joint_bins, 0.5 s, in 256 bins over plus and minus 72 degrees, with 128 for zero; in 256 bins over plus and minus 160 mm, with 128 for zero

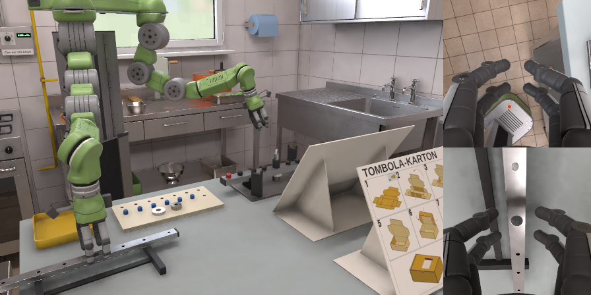R joints 42 30 28 33 144 112 -49, 496 -565 51, 0 0 -100, -87 48 0, 47, tips 18 -32 146, 18 31 146, -18 32 147, -18 -31 147. L joints 23 -24 77 57 137 111 -105, 499 407 139, 24 24 -94, 71 -70 1, 17, tips 18 16 146, 18 -17 147, -18 -16 147, -18 17 147. Torso joints 847. Base. Camera 1153 -1068 554, -48 82 -31, 86 50 -1

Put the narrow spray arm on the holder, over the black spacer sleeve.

128 129 125 127 130 124 130 96 128 128 128 128 128 128 128 128 128 128 128 128 128 128 128 128 128 128 128 34 128 128 128 128 128 128 128 128 128 128 128 128 128 128 128 128
